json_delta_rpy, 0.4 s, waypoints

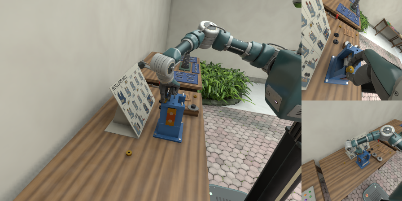R 530 -8 983, 1 -1 -100, -30 -95 0, 17, tips 16 32 124, 24 64 125, 6 65 125, -10 42 56, -22 42 51. Base. Camera 472 690 1362, 15 -86 -49, -97 -22 8

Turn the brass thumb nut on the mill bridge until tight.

{"arm": {"position": {"x": 0.0, "y": 0.9, "z": 2.3}, "rotation": {"roll": 0.3, "pitch": 0.7, "yaw": -50.9}, "grip": 0.02, "thumb": {"thumb_x": 3.0, "thumb_y": 31.0, "thumb_z": -14.0}, "index": {"index_x": -3.0, "index_y": -16.0, "index_z": -6.0}, "middle": {"middle_x": -1.1, "middle_y": -16.6, "middle_z": -7.4}, "ring": {"ring_x": 0.0, "ring_y": 1.0, "ring_z": -1.0}, "little": {"little_x": 0.5, "little_y": -0.3, "little_z": 0.4}}, "base": {"forward": -0.1, "left": 0.1, "turn_left": 0.0}}
